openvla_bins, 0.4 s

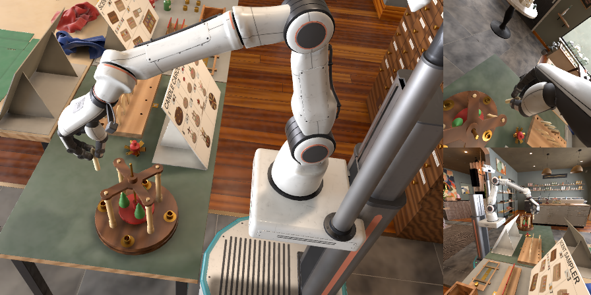R -342 13 1062, 6 60 80, -100 6 3, 2, tips 23 57 176, 30 80 175, 6 79 172, -14 57 94, -30 56 85. Base. Camera 1059, 9 -67 -74

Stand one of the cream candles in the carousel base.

135 167 124 129 117 117 0 128 128 128 128 128 128 128 128 128 128 128 128 128 128 128 128 128 128
